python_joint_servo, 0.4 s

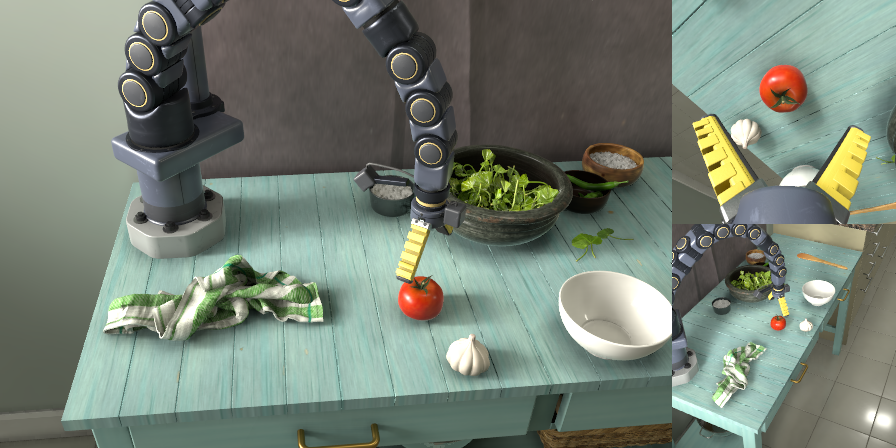R joints -18 17 6 22 -11 13 9, 435 96 107, 0 0 -100, -14 99 0, 86. Camera 792 -528 669, -52 62 -58, 77 64 0
arm.servo_j([-0.306, 0.291, 0.100, 0.389, -0.194, 0.235, 0.164])
arm.gripper.move(0.086)

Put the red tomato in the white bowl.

arm.servo_j([-0.311, 0.338, 0.100, 0.384, -0.188, 0.196, 0.159])
arm.gripper.move(0.085)
